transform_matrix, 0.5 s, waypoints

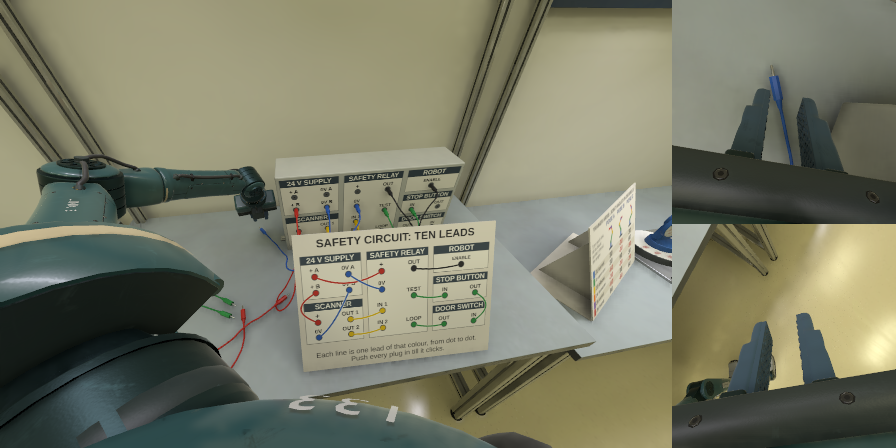R 337 -417 361, 42 0 -91, 1 -100 1, 22. L 463 621 87, 28 38 -88, 81 -59 0, 25. Base. Head 36 40. Camera 98 50 585, 62 45 -64, 59 -81 0
right matrix: 0.906 0.010 0.422 0.337 0.011 -1.000 -0.001 -0.417 0.422 0.006 -0.906 0.361; gripper: 0.022
left matrix: 0.519 0.809 0.276 0.463 0.714 -0.588 0.380 0.621 0.470 -0.001 -0.883 0.087; gripper: 0.025
base: 0.000 0.000 0.000
head: 0.626 0.699

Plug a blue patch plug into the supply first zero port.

right matrix: 0.906 0.010 0.423 0.337 0.011 -1.000 -0.001 -0.417 0.422 0.006 -0.906 0.361
left matrix: 0.514 0.810 0.283 0.466 0.712 -0.586 0.386 0.621 0.478 0.003 -0.878 0.078
